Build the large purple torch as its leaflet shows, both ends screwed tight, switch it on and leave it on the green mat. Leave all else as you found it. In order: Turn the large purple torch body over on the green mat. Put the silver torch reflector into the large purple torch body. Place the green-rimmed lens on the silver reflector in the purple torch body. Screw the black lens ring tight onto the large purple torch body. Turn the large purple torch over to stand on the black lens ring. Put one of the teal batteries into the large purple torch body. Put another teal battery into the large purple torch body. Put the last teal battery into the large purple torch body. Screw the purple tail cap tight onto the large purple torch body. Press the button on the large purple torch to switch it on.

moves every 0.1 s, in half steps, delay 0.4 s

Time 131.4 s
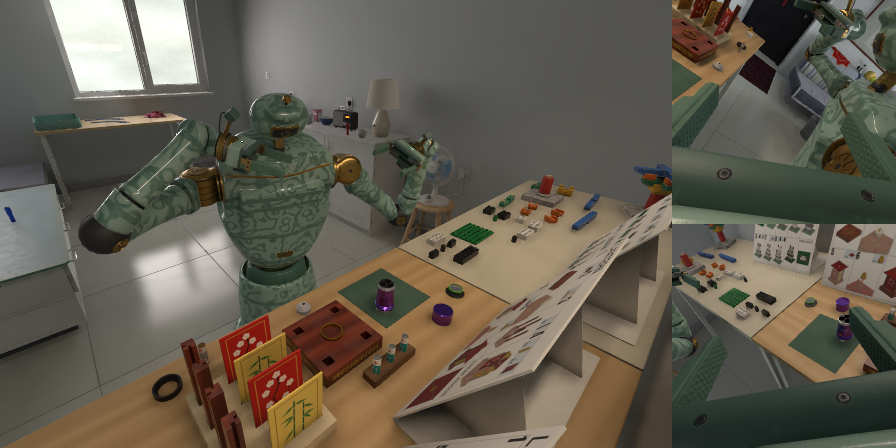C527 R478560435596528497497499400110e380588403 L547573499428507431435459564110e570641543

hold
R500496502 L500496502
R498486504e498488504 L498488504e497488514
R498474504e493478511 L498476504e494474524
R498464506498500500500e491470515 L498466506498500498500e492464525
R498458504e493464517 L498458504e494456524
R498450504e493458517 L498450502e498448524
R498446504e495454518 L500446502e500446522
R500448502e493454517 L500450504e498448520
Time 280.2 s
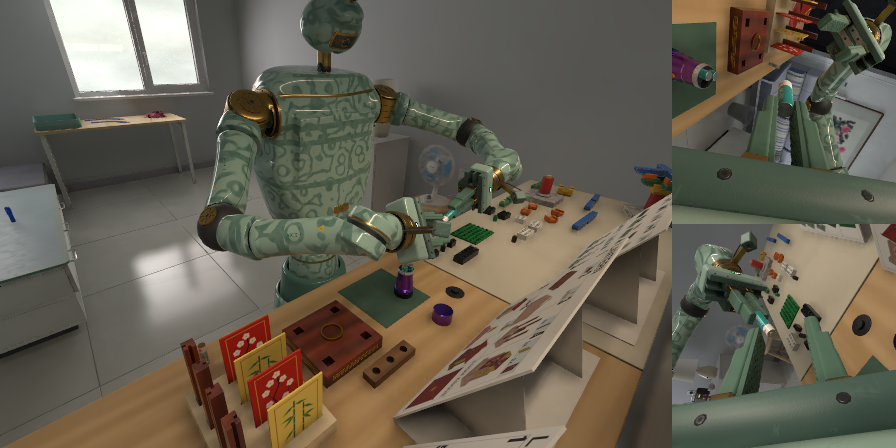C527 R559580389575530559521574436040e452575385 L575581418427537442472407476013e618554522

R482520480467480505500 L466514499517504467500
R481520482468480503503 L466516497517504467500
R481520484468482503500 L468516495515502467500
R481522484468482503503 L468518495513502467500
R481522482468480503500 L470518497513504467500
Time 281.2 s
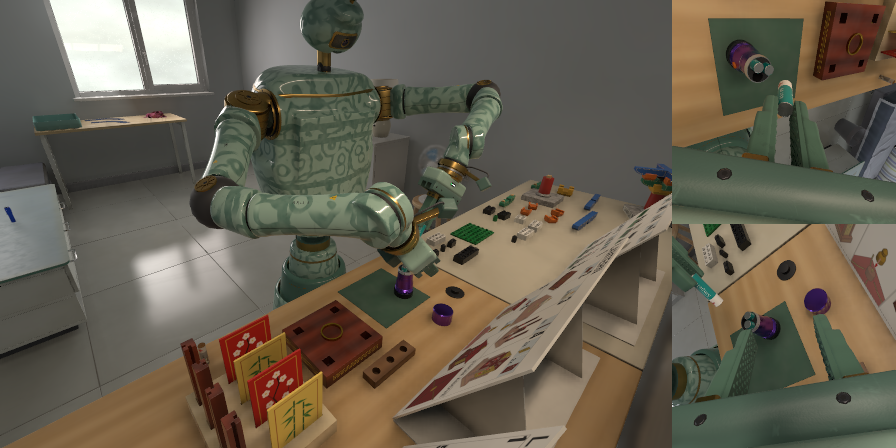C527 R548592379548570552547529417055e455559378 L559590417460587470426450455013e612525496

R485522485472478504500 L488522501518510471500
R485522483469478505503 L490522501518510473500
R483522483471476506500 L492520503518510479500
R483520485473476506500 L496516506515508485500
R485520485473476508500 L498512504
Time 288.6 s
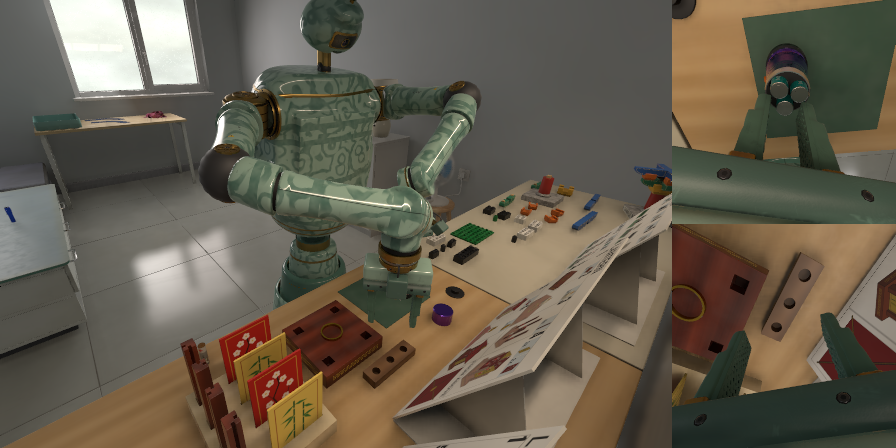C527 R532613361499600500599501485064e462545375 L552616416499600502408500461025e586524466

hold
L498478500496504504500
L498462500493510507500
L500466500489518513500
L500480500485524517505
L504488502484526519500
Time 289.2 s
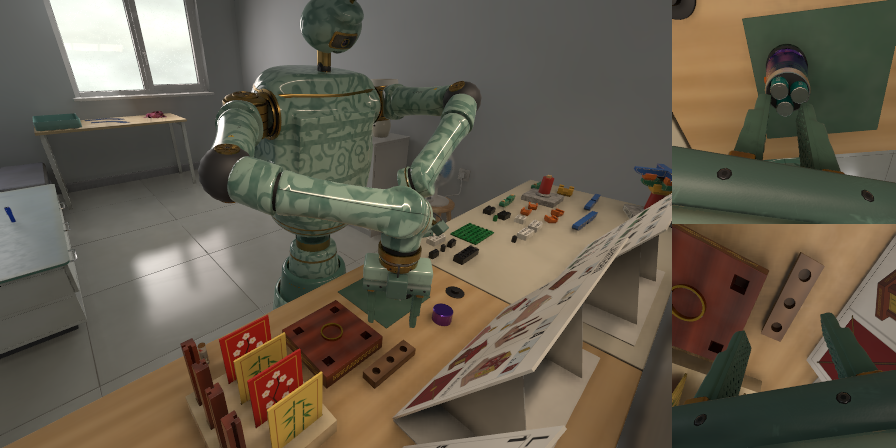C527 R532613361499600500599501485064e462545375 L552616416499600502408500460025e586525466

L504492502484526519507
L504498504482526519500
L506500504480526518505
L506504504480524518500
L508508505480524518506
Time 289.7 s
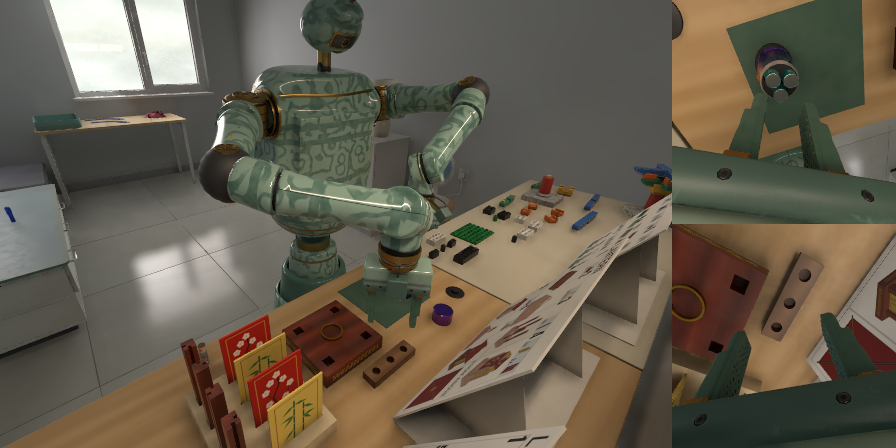C527 R532613361499600500599501485064e462545375 L552609416486599491404484479030e595523474

L509510507481524516500
L509512507479524516505
L509512507477524514500
R504500504 L511514509477524514506
R524504522 L511516509475522514500
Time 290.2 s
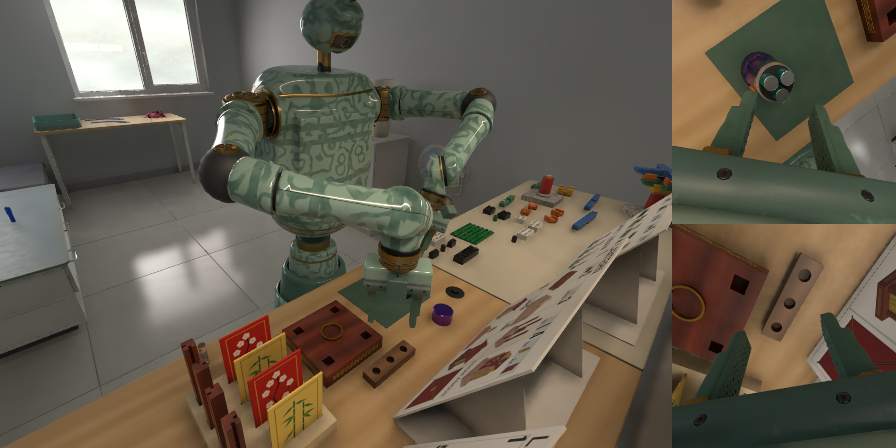C527 R532613361499600500599501485064e462545375 L554610417467592480406467507047e606531484

R551508542 L511518507473520514505
R569510558 L513520507471520514500
R577508567e566518522 L513518507471518512505
R579506569 L513518507469516509500
R579510569 L513518507467516509500
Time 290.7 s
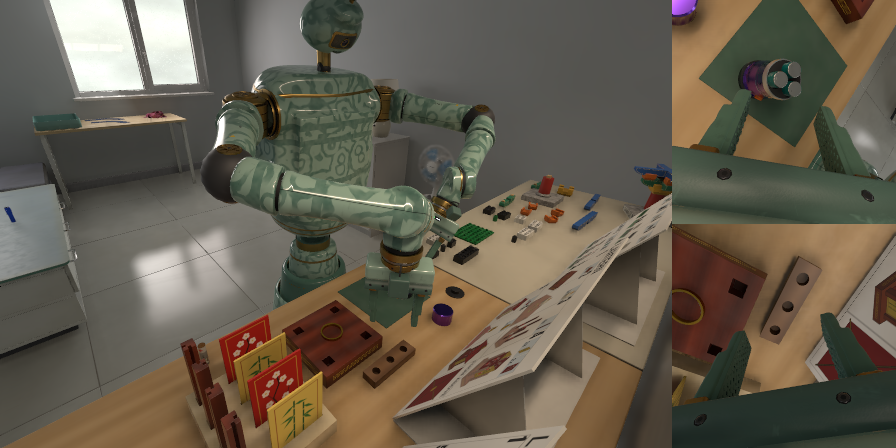C527 R534613363499600500599501485064e464545375 L557614419450581470415461536058e612543496

R577518569498500498500 L515518509467514507500
R573528564 L515518509465512507500
R554536547 L515516507465510507500
R534542529 L514514505465508505505
R515528511 L512512505464506503500
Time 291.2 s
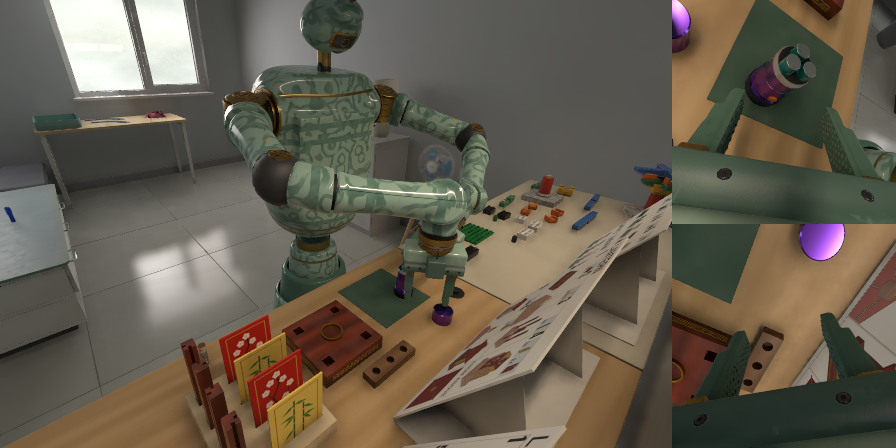C527 R555616381499600500599501485064e484549382 L561620421436566460428467561068e613558508

R504508504 L514512505464504503500
L512508505470502503497
L508506505476502502500
L504502502
L500500500496500500500
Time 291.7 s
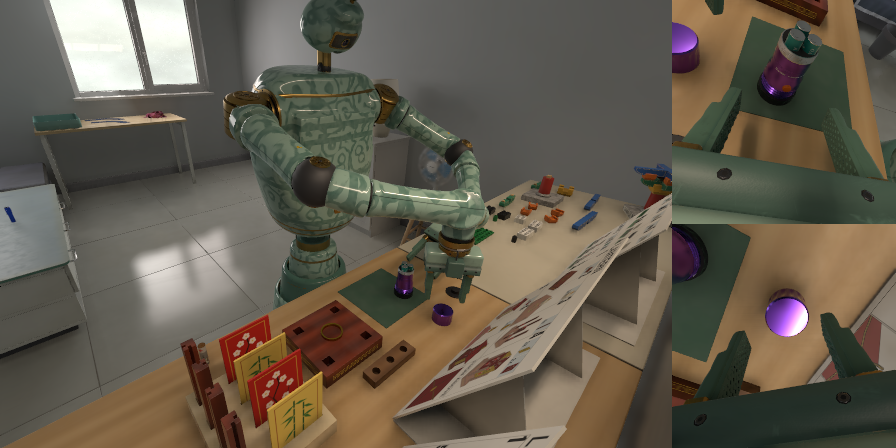C527 R568625392500600500599500485064e497554392 L565625424430548447435487575073e610572519

hold
hold
hold
hold
R500522498
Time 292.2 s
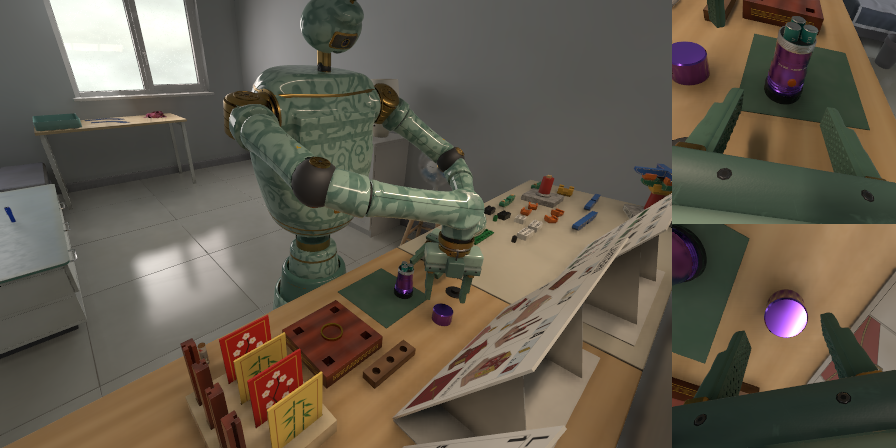C527 R568625392500600500599500485064e497554391 L567626425428537441437500578070e606578523

R502544496502502500500
R502544496
R500534498
R500524500
R500516500
hold
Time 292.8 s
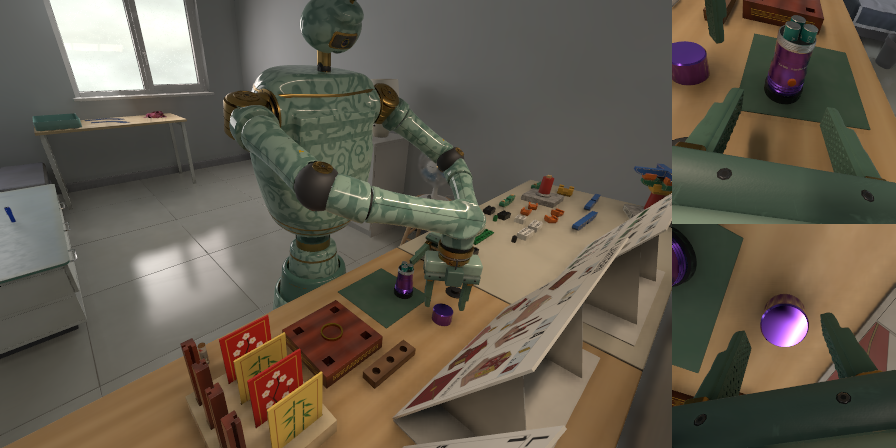C527 R568631392500600501599500484064e498557393 L567626425428537441437500577070e606578523

hold
R498498500498500500460
R498498500498500500460
R500500500500500500460
R500500502500500500490
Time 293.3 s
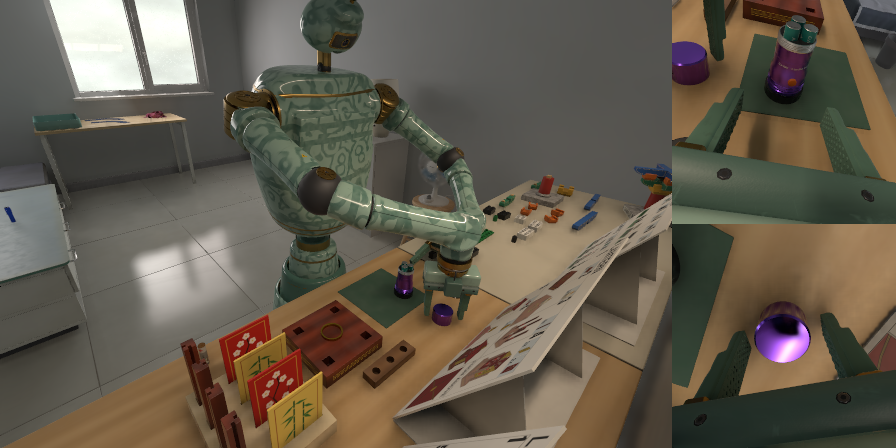C527 R568636392500600501599500484064e499560396 L567626424428537441437500577070e606578523

R500498502500500500490
R500498500500500500490
hold
hold
hold
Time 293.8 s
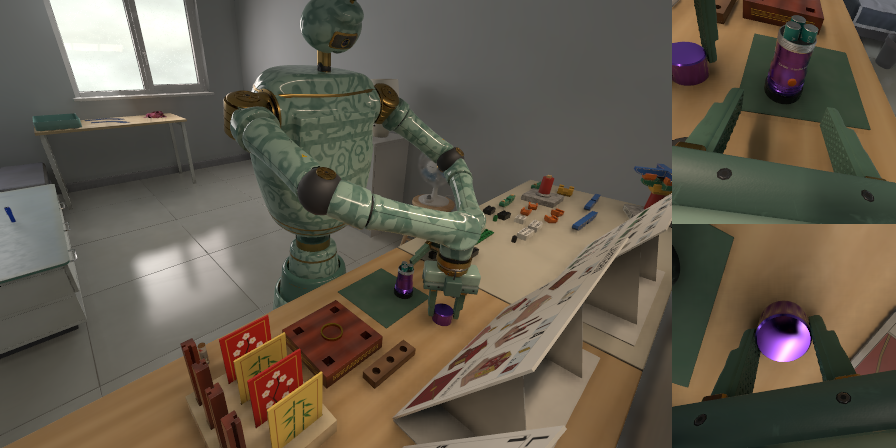C527 R568636392500600500599500484044e499560395 L567626425428537441437500577070e606578523

hold
R496472504500496500500 L483494487
R491442509500490500500e480476474 L468492473
R480424520502486500500 L464496471
R469420532502484500500 L470504475500500500500
R462422541500482502500 L483504487
R456428548500480502500
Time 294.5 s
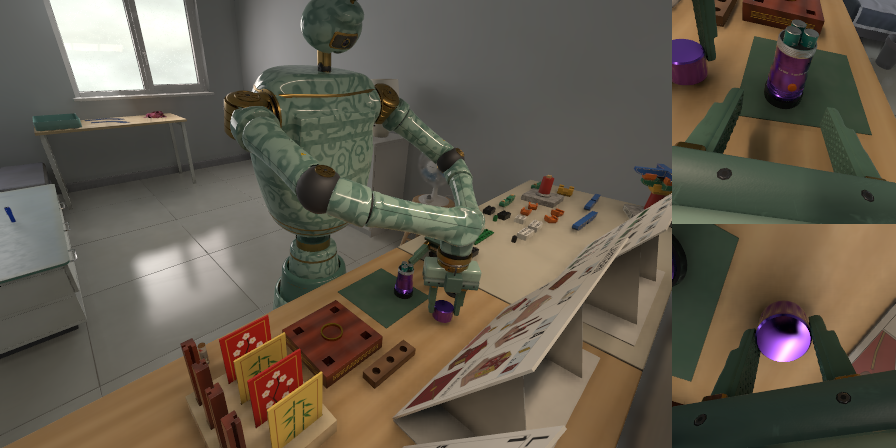C527 R568632392500600499599500486044e498559394 L565626422428537441437500578070e606579522

R451440554502476502500 L500498502500500500500
R449454554502476502500
R460478543502478502500
R476502526502482502500
R489512513500488502500
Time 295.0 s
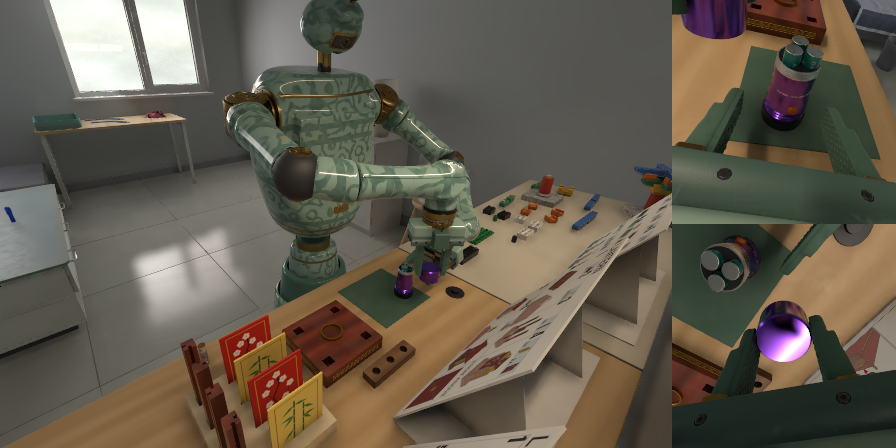C527 R559611402501600499600499503044e489548385 L560626418428537442437500578070e604580517

R496510504
R498504502
hold
R500500500
R500500500
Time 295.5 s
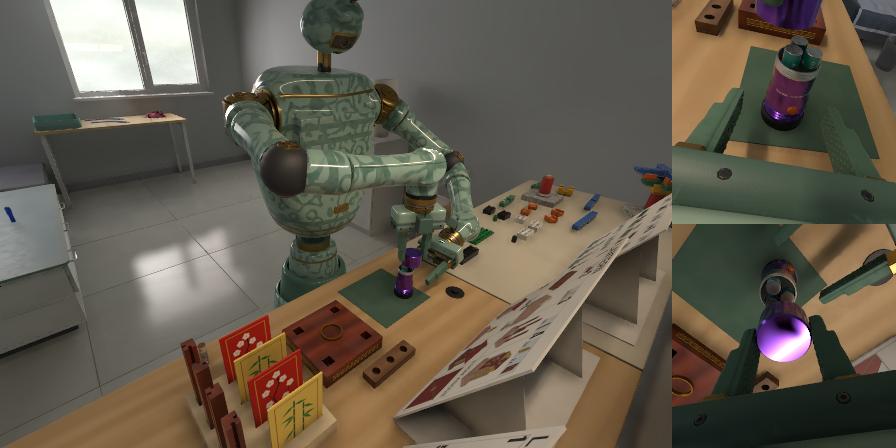C527 R552609410500600500598500520044e485545382 L560626418428537442437500578070e604580517

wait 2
L484512495
L471522488
L467522481
L470516479
L475510484
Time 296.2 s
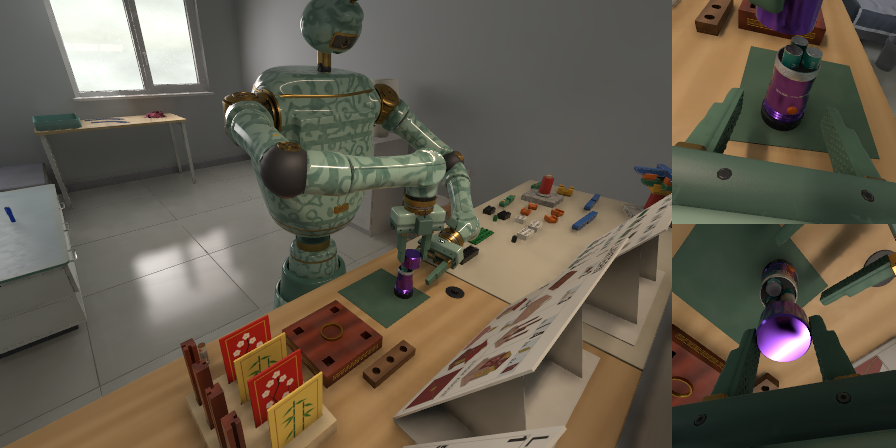C527 R552609410500600500598500520044e485545382 L560626418428537442437500578070e604580517

L485506491
L492504495
hold
hold
L500498502500500500460
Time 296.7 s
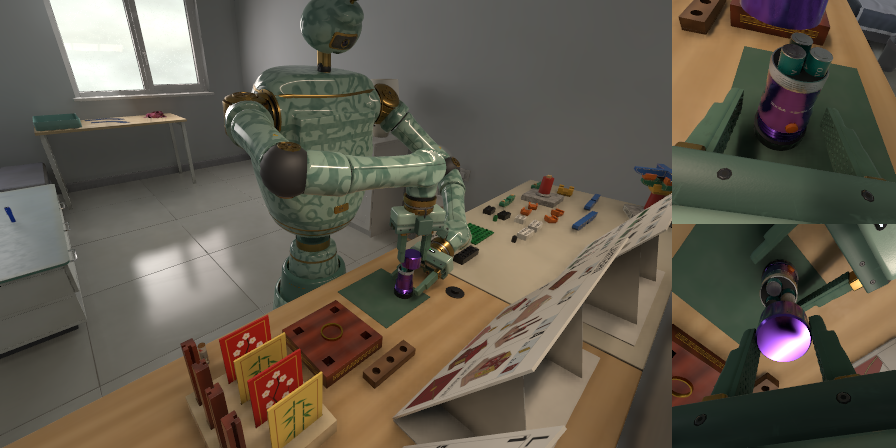C527 R552609410500600500598500520044e485545382 L552631413428537442437500578070e599584511

L500498500500500500460
L500498500500500500460
L500498500500500500490
L500498500500500500490
L500498500500500500490
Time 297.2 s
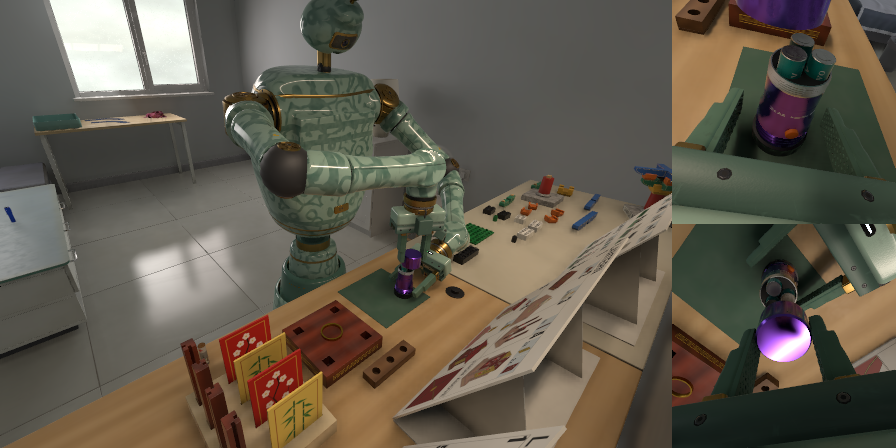C527 R552609410500600500598500520044e485545382 L551632413428537442437500578062e599584511

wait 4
R497504510
R494508520
R494508522
R496510520e503516506
R497514514
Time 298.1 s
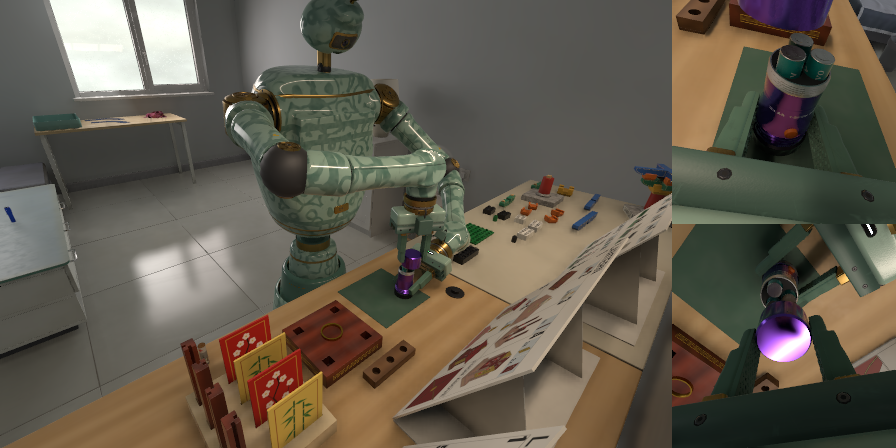C527 R552609410500600500598500520044e485545382 L552632413428537442437500578044e599584511

R499516506
R500516502
R500514500500502500500
R500510500
R498508500
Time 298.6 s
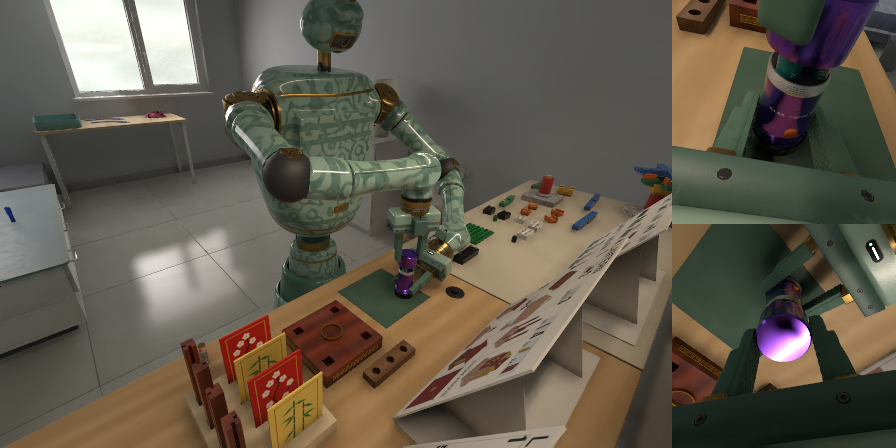C527 R551612414500600500598500519044e485548383 L552632413428537442437500578044e598584511

R498504500
hold
hold
R498502500500542500500
R498502500500584500500
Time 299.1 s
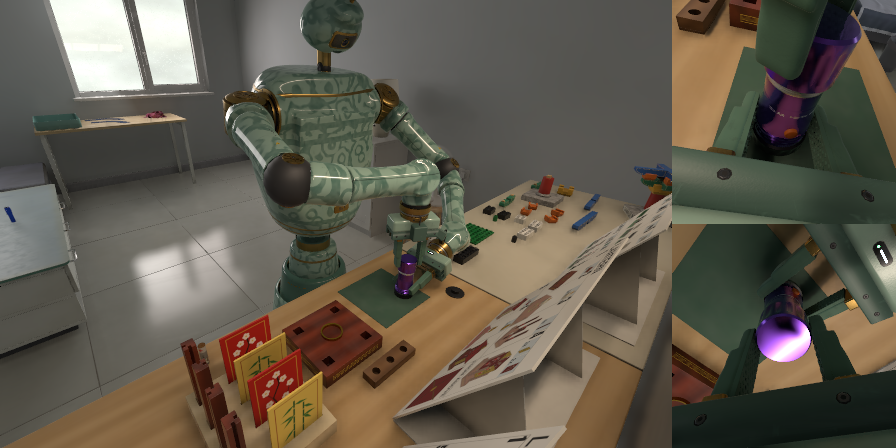C527 R551616415500600500598500519044e485550384 L552632413428537442437500578044e598584511

R498502500500598500500
R498502502500598500500e493536507
R500502502500598500500
R500502502502598500500e498520506
R500502502502600500500
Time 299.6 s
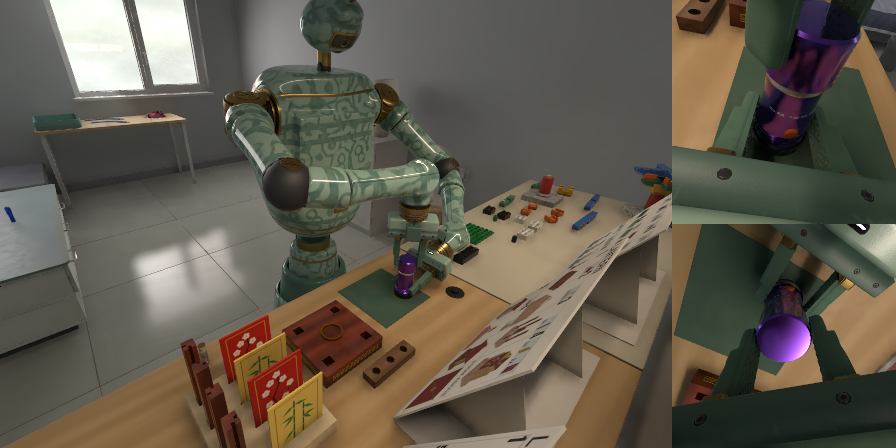C527 R551616415500600500598500478044e485553384 L552632413428538442437500578044e599584510

R500502502500598500500e498508502
R500502502500598498500e498498498
R500502502502598498500e498496498
R500502502502600500500
R502502502500600500500e500506502
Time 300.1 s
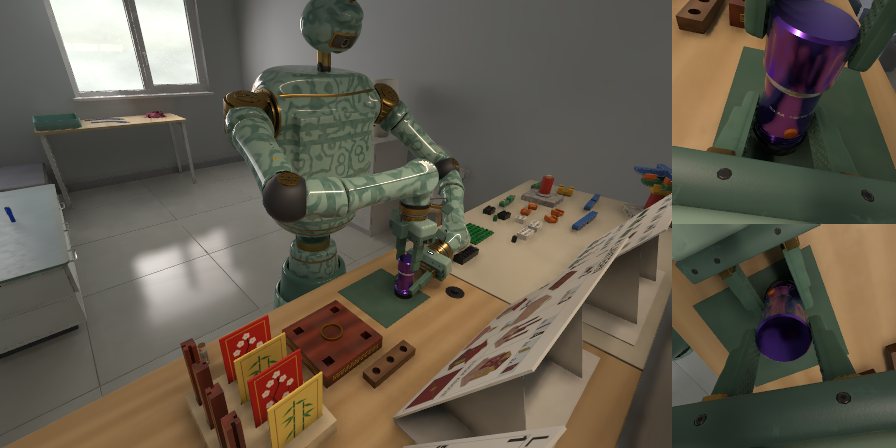C527 R551616415500600500539500408044e484559385 L552632413428537442437499578044e599584510

R502502502500598498500e500498498
R502502500500598498500e498500500
R502502500500600498500e498502500
R502502500500600498500e500500500
R502502500500600498500e498504500
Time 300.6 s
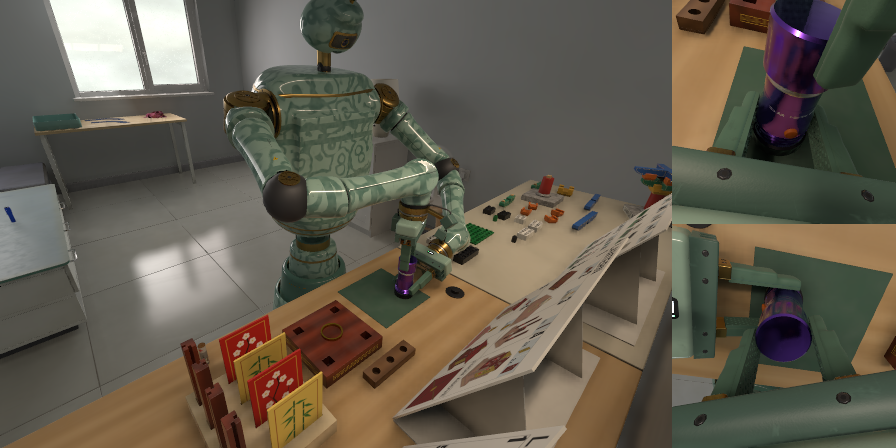C527 R551616415500600500449500414044e484559386 L552632413428538442437500578044e599584511

R502502500500600498500e498506502
R502502498500600498500e498502500
R500502498500598498500e500500500
R500502498500598498500e498504500
R500502498500598500500e498502500
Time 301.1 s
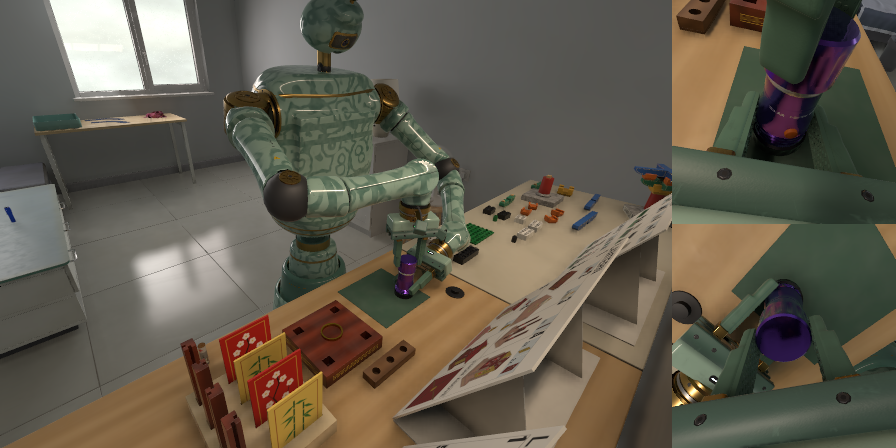C527 R551616415500600500400500492044e484559385 L552632413428538442437500578044e599584511

R500502498500600500500
R500502498498594500500
R500502498498558500500
R500502498500520498500
hold
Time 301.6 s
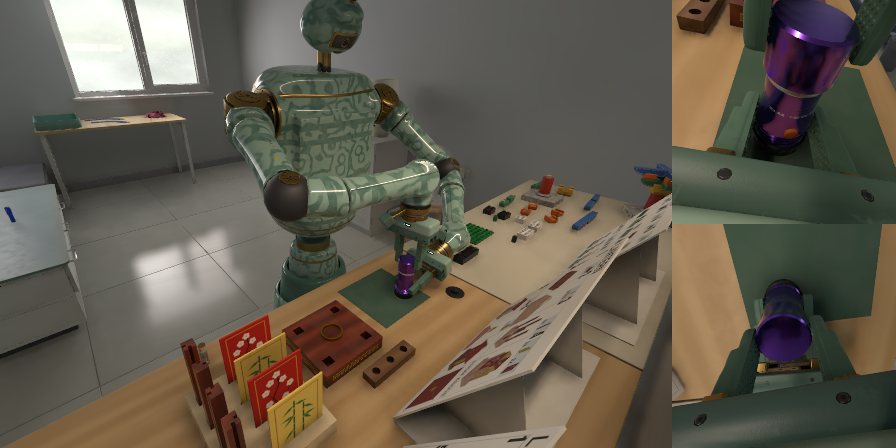C527 R551616415500600501434499576044e484559386 L552632412428538442437500578044e599584511

hold
R500500500500500500500
hold
hold
hold
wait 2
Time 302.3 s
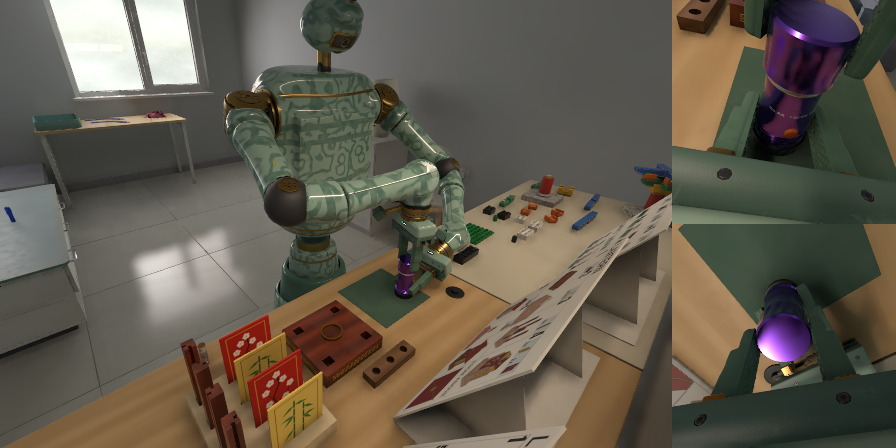C527 R551616415500600501465499594044e484562387 L552632412428538442437500578044e599584510

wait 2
R500498500500500500514
R500498500500500500511
hold
R498500502498474498500
R498502502498432498500
R500502500500408500500
R500500500500400500500
R500500502500400498500
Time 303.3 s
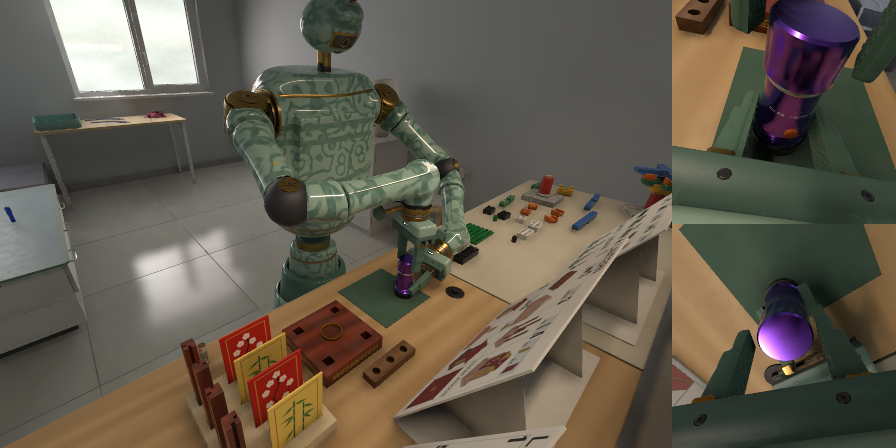C527 R551616415500600501462499593055e484562387 L551632413428537442437500578044e599584511

R498500502500402498500
R498498502500402500500
R498498502500400500500
R498498502500400500500
R498498500500400500500
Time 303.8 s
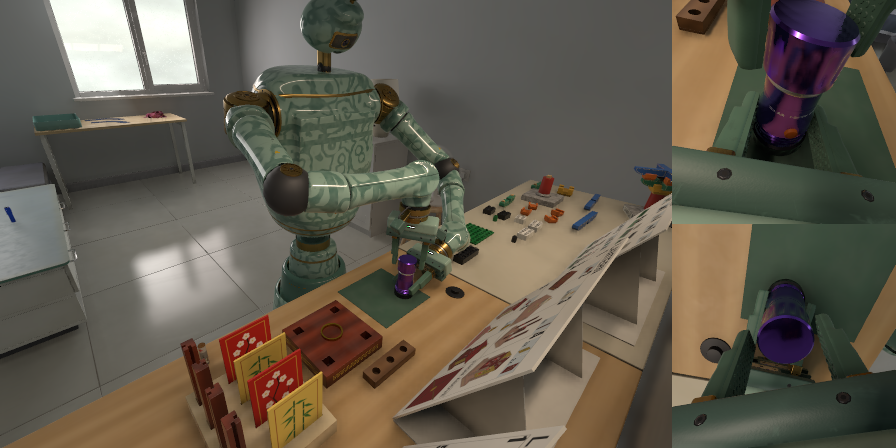C527 R551617415501600500404501529055e485555384 L552632413428537442437500578044e599584511

R498498500500400498500
R498498500500400498500
R498498500500400500500
R500498502500402500500
R500500500500400500500
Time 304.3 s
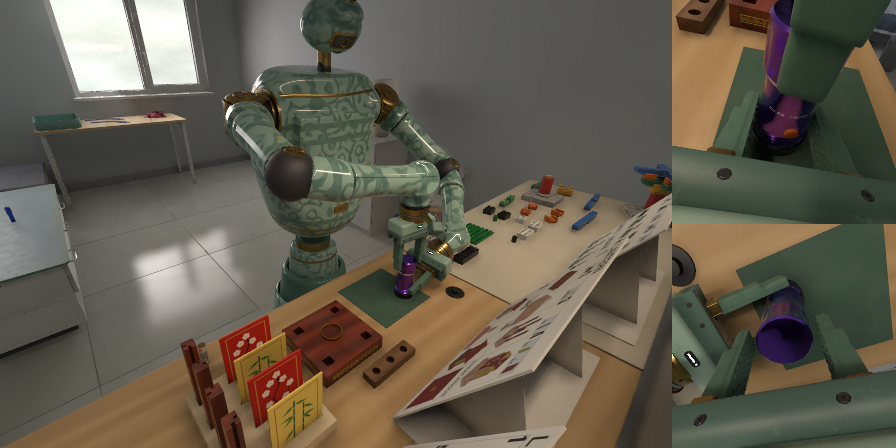C527 R551617415500600501422501438055e486547383 L552632413428537442437500578044e599584511

R498500500500400500500
R498498500502400500500
R500498500502400498500
R500498500500400498500
R498498500500400500500
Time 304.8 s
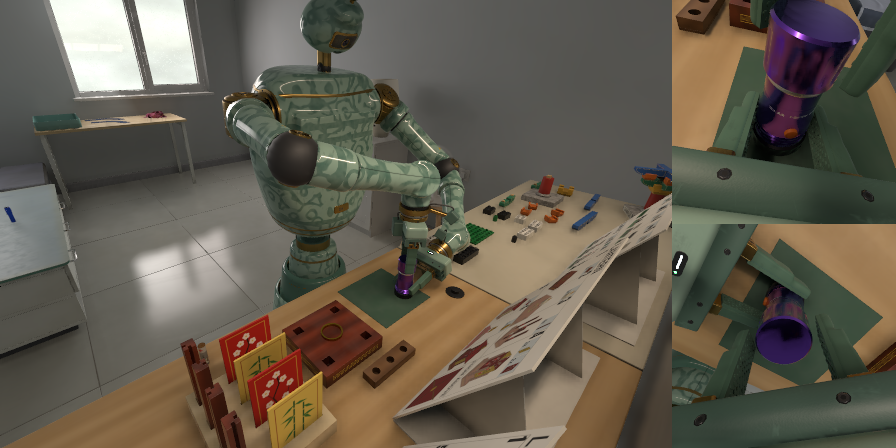C527 R551617415500600501507501400055e488540383 L552632413428537442437500578044e599584511

R500498500500402500500
R500498500500402500500
R500500502500400500500
R500500500500402498500
R500498500500400500500
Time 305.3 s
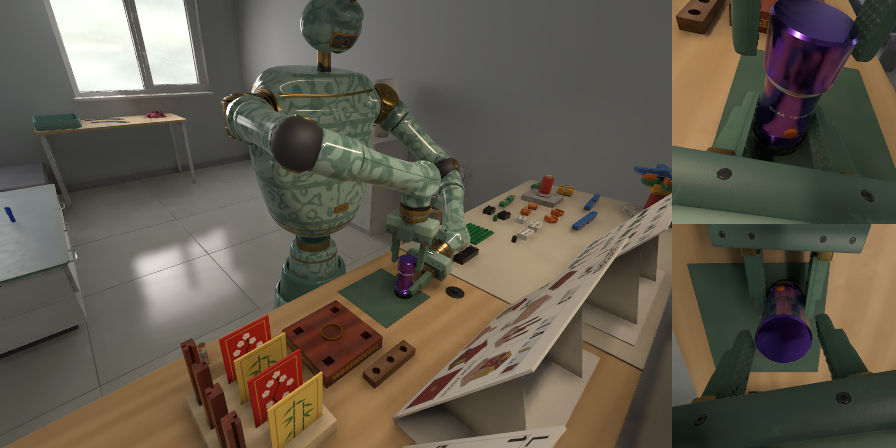C527 R551617415499600501586501449055e490534384 L552632413428537442437500578044e599584511

R500498500500400500500
R500500502500400500500
R500498502500402500500
R500498500500428500500
R500500500500468500500
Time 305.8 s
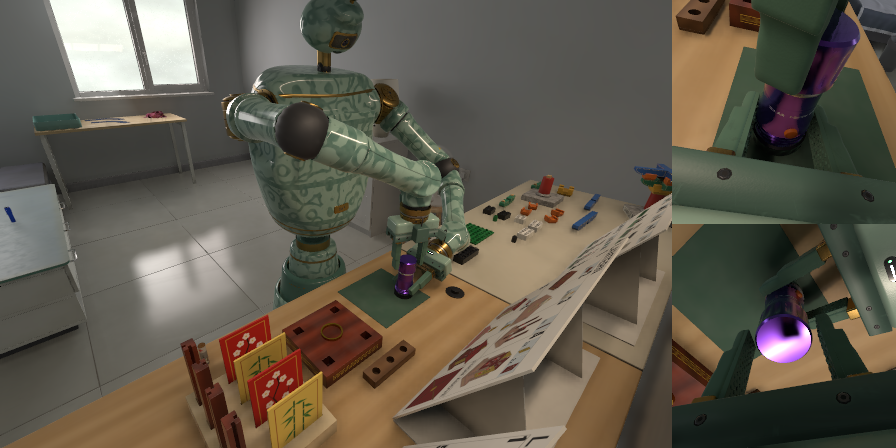C527 R551617414499600500591501541055e492529385 L552632412428537442437500578044e599584511

hold
R500498502500500500460
R498498502500500500460
R498498500500500500460
R498498500500500500490
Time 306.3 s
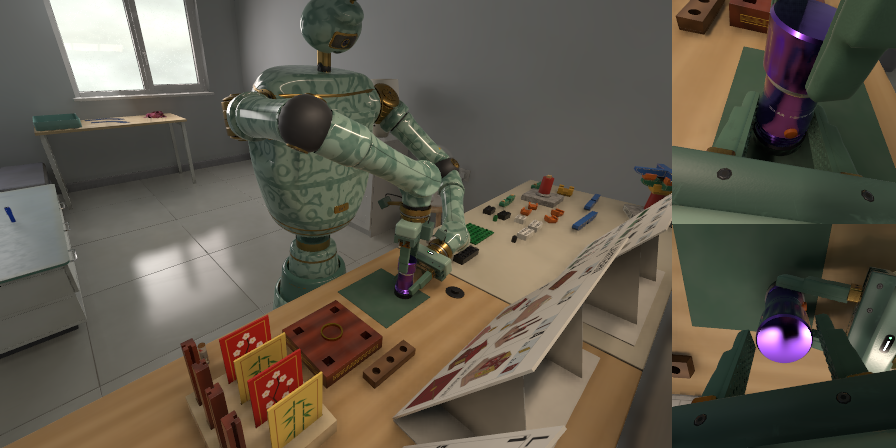C527 R551617414500600500550500587055e493527386 L552632413428537442437500578044e599584511

R500498500500500500490
R500498502500502500490
hold
hold
hold
hold
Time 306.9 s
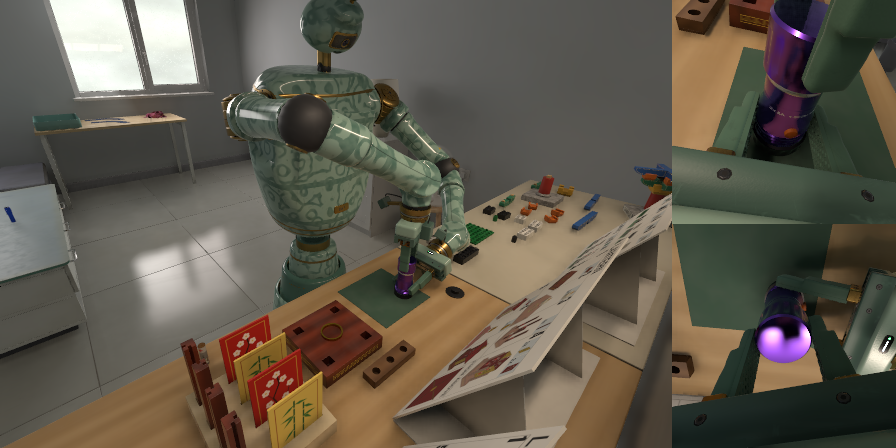C527 R551617414500600500550500587044e493526386 L551632412428538442437500578044e599584510

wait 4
R498498500500542500500
R498498500500584500500
R498498500500598500500
R498498502500600500500
R498498502500600500500
R498498502500600500500
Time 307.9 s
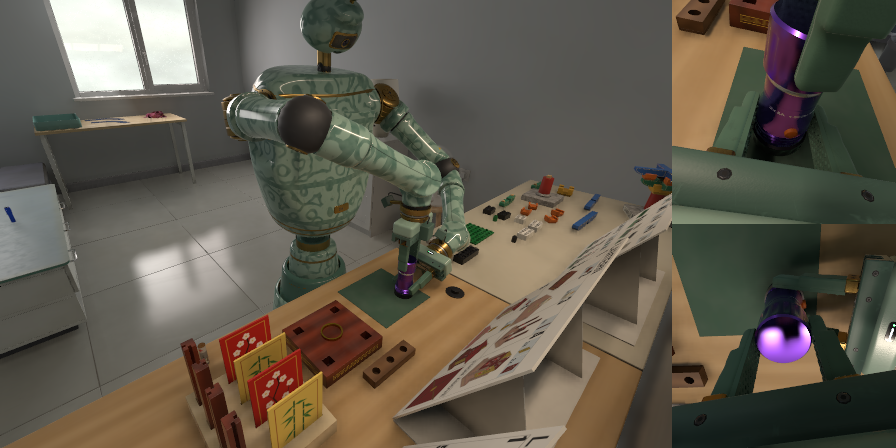C527 R551617414500600500568500573044e493527386 L552632413428537442437500578044e599584511

R498498502498600500500
R500498502498598500500e492522495
R500498502500600500500
R498498502500600500500
R498498502498598500500
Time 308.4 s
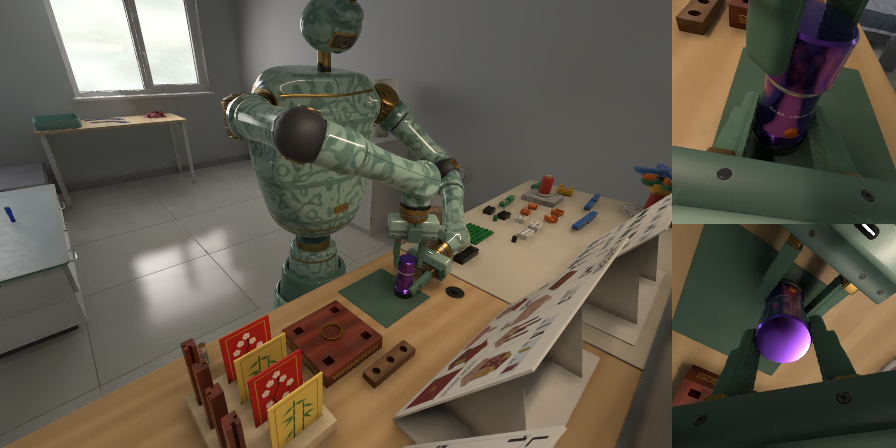C527 R551617415500600500599501485044e491531385 L552632413428537442437500578044e599584511

R500498502498598500500
R500498502498600500500
R500498500498598500500
R500498500498600500500
R500498500498600500500
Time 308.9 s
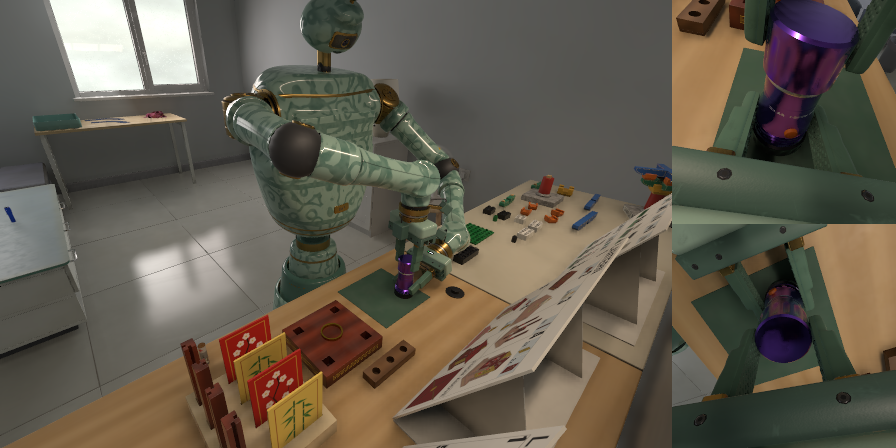C527 R550617415500600500544501410044e489537383 L552632413428537442437500578044e599584511

R500498500498600500500
R500498500498600500500
R500498500498598500500
R500498500498600500500
R500498500500600500500e496532506
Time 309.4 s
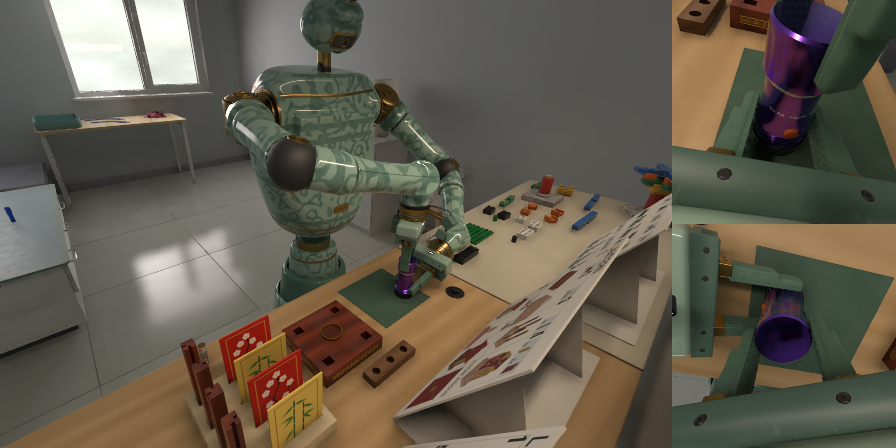C527 R551617415500600500451500413044e487543383 L552632412428537442437500578044e598584511

R500498500500600502500
R500498498500600502500
R500498500498598500500
R500498500498600500500
R500498500500600500500
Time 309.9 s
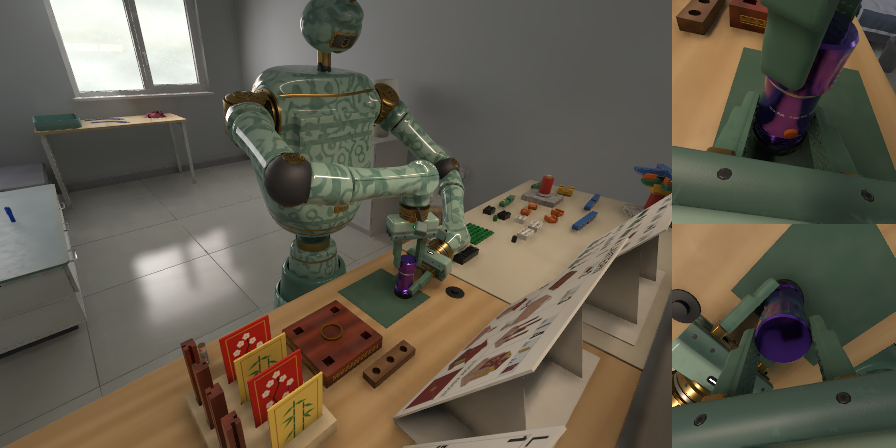C527 R551617415500600500400500490044e486550384 L552632412428537442437499578044e599584510

R500498498500600500500 L500500502
R500498498500592500500
R498498500500556500500
R498498500500518500500
hold
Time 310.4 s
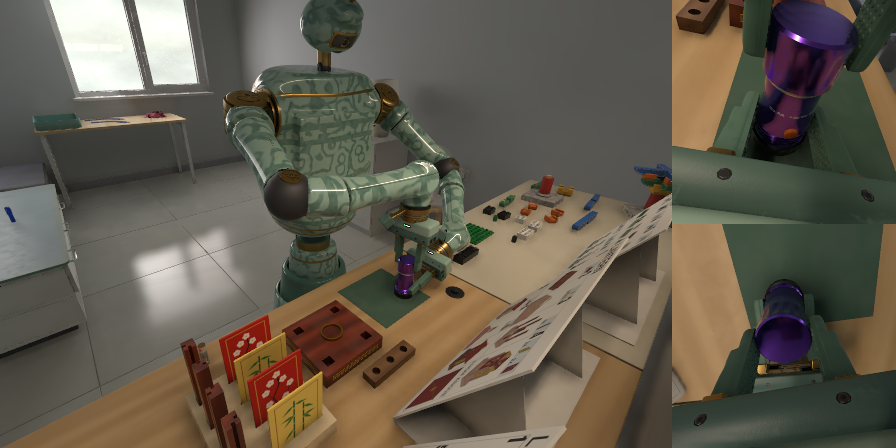C527 R551617415500600500435500576044e485558386 L551632412428538442437499578044e599584510

hold
R500500500500500500500
hold
hold
hold
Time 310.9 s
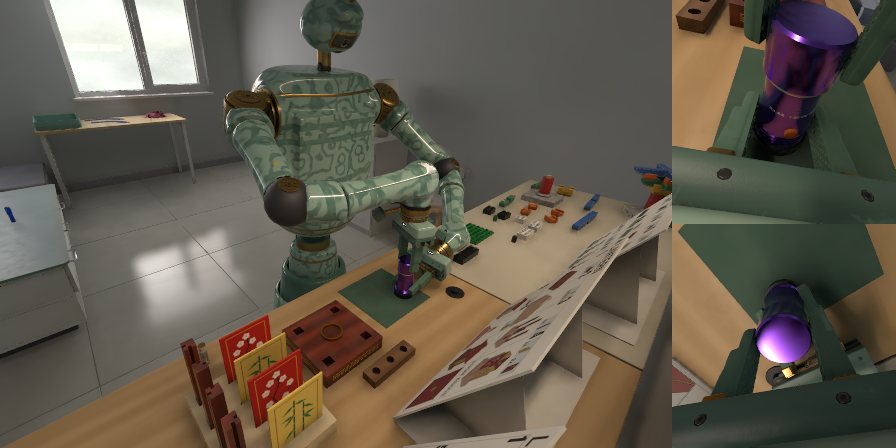C527 R551617415500600500466500594044e484562387 L551632412428538442437499578044e599584510

R498498500500498500515
R498498500500498500511
R500500502
hold
R500498504500482500500
R498498502500442500500
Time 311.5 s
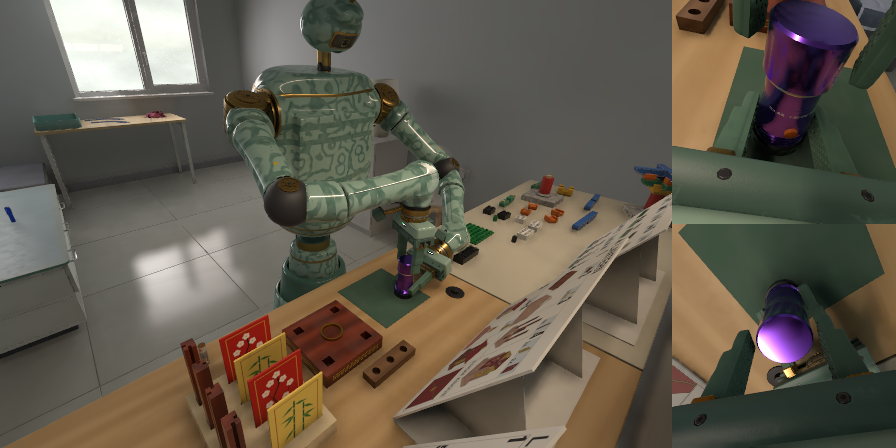C527 R551617414500600500467500594059e484562387 L551632412428537442437500578044e598584510

R500498500500412500500
R500498502500402500500
R498498502500400500500
R498498502500402500500
R500498502500402500500
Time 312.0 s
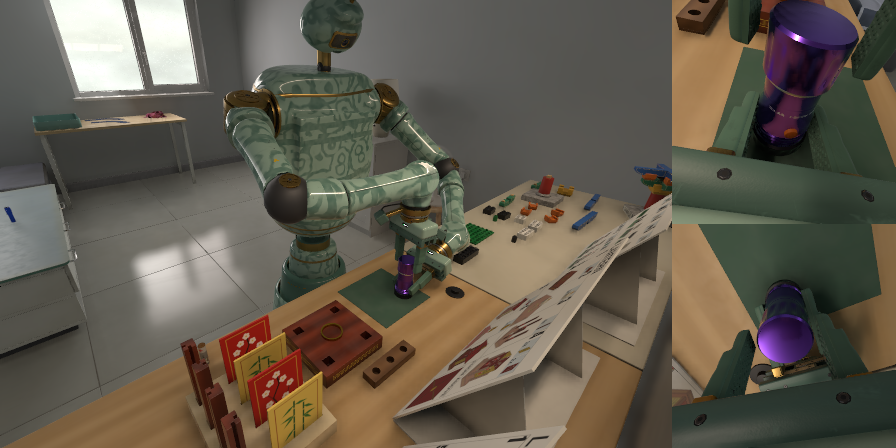C527 R551617415500600500441500580055e484560386 L551632412428537442437500578044e598584511

R500498502500400500500
R498498500500400500500
R498498500500400500500
R498500500500402500500
R498500502500402500500
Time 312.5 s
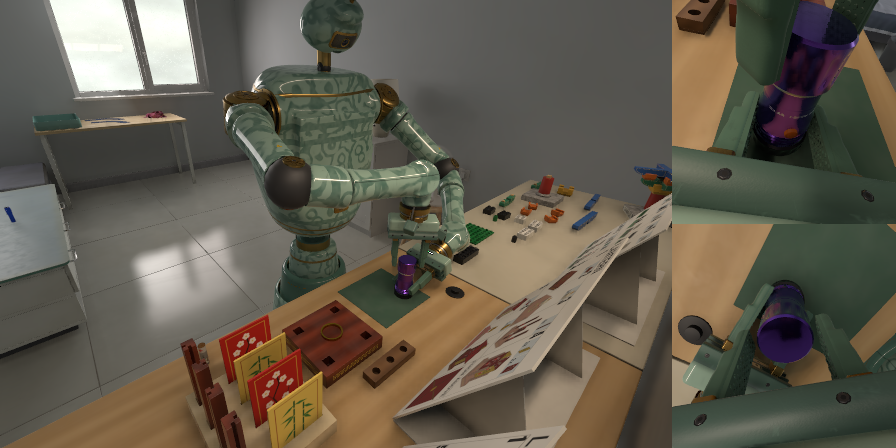C527 R551617415500600500400500497055e486552384 L552632413428537442437500578044e598584511

R498498502500400500500
R500498500500400500500
R500498500500400500500
R498498500500402500500
R498498500502402500500
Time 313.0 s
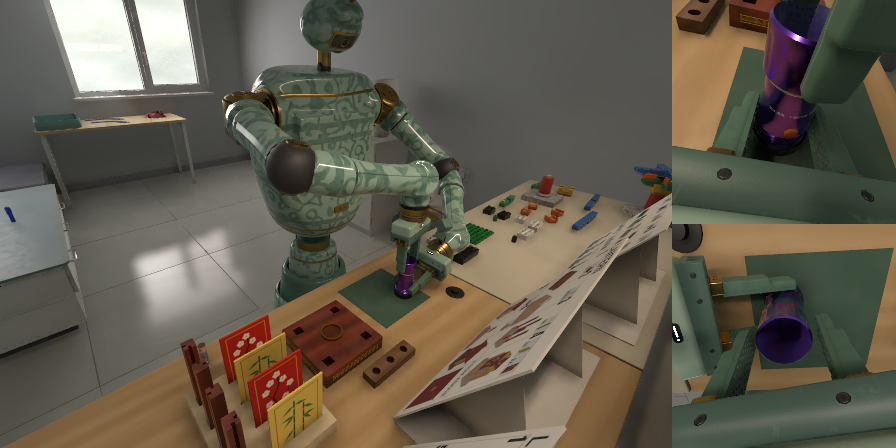C527 R551617415500600500446500416055e487544383 L552632413428537442437500578044e598584511

R500498500500402500500
R500500500500400500500
R500498500500402500500
R500498500500402500500
R500498500500400500500
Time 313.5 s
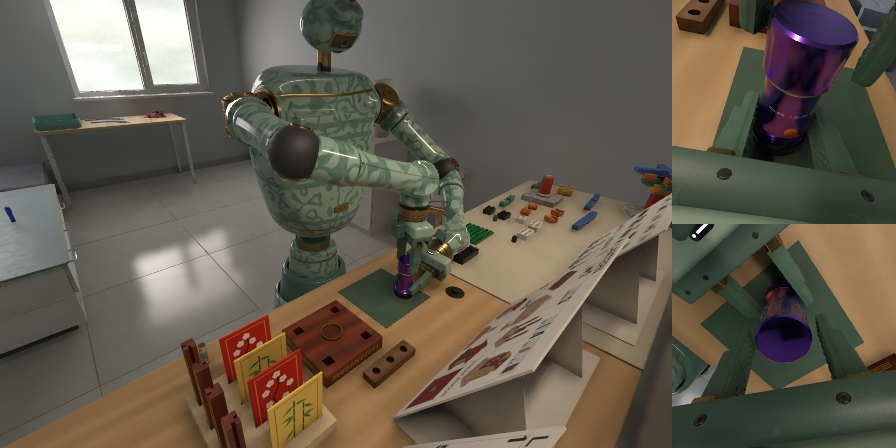C527 R550617415501600500538500408055e489538383 L552632413428537442437500578044e598584511

R500500500500400500500
R500498500500400500500
R500498500500400502500
R500500500500400502500
R500500502500400500500
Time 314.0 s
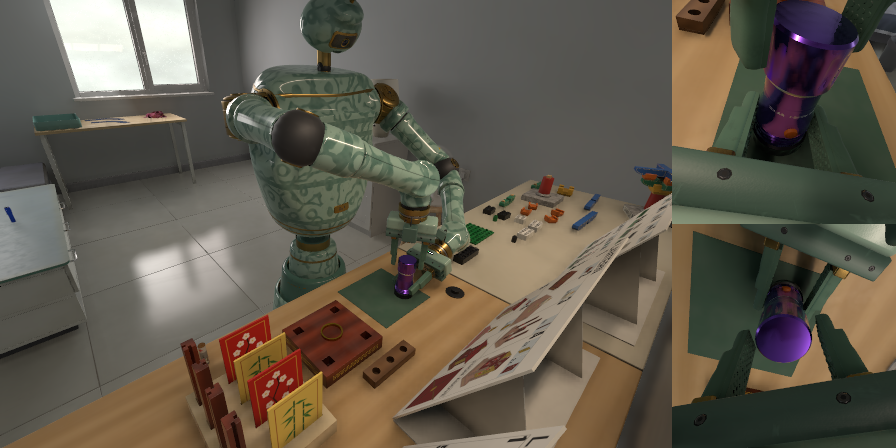C527 R551617415501600500598500478055e490532384 L552632413428537442437500578044e598584511

R500498502500400500500
R500498502500418500500
R500500500500456500500
R500498500500486500500
hold
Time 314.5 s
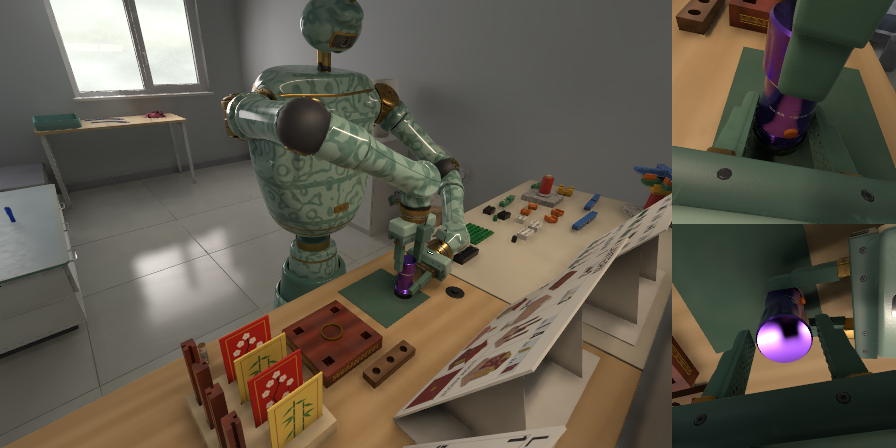C527 R551617415500600500574500568055e493528386 L552632413428537442437500578044e598584511

R500498502500502500460
R500500502500502500460
R500500500500500500460
R498500500500500500490
R498500500500500500490
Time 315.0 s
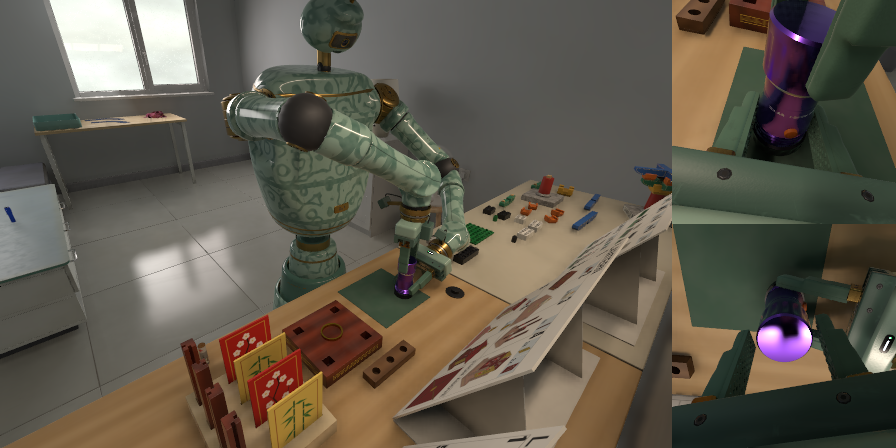C527 R551617414500600500550500586055e493526386 L552632413428537442437500578044e598584511

R500500500500500500490
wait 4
R498500500500542500500
R498500500500586500500
R498500500500600500500
R498500500500600500500
R498500502500600500500
